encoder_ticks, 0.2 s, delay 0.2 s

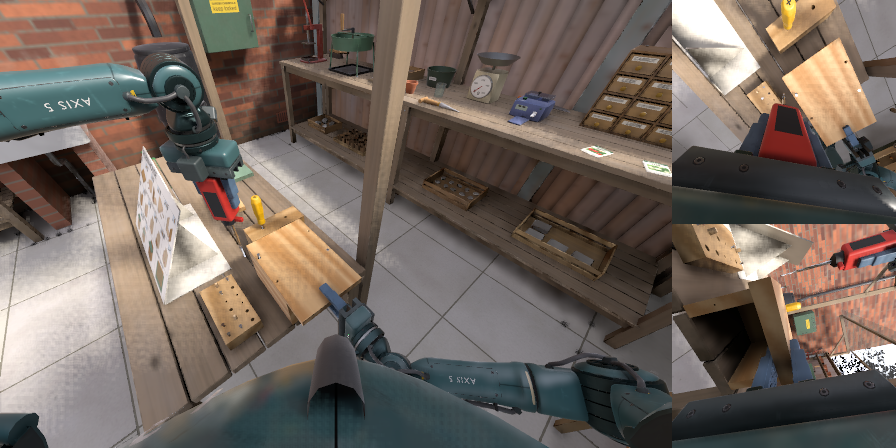R joints 29 33 -89 102 -79 -43 27, 404 24 129, 77 63 0, 0 0 100, 18. L joints 109 46 -104 97 -80 87 -138, 490 227 333, 5 3 -100, -13 -99 -3, 42. Torso joints 481. Base. Head 0 44. Camera 111 0 632, 72 0 -69, 0 -100 0
2374,2423,1031,3211,1144,1558,2350,18,3287,2567,865,3153,1134,3043,478,42,481,0,0,2048,2048,2549

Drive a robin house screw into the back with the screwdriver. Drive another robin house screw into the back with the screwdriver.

2374,2424,1032,3213,1154,1560,2341,0,3280,2346,893,2902,1168,3083,445,32,481,0,0,2048,2048,2549
